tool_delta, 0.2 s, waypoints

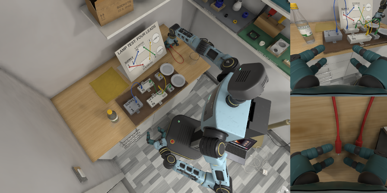R 227 1267 977, -3 100 6, -83 0 -55, 21, tips 19 -19 109, 19 19 109, -19 19 109, -19 -19 109. L 57 1123 180, -40 30 86, 91 0 42, 60, tips 19 38 120, 19 -38 120, -19 -38 120, -19 38 120. Base. Camera 1260, 0 94 35, 100 0 0

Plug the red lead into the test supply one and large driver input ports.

R500500502500500500485t500509500i500493500m500491500r500509500 L500500500500500500501t500500501i500500501m500499501r500500500 B500500500
